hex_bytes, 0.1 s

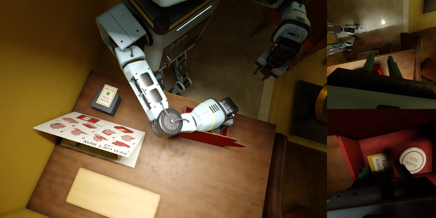R 272 1019 212, -4 98 -19, -98 0 21, 72. L 454 835 417, 1 100 -1, 74 -1 -68, 36. Base. Camera 1074, 0 96 29, 100 0 0

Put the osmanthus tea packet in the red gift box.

800800800800800800587800800800800800800ABC800800800
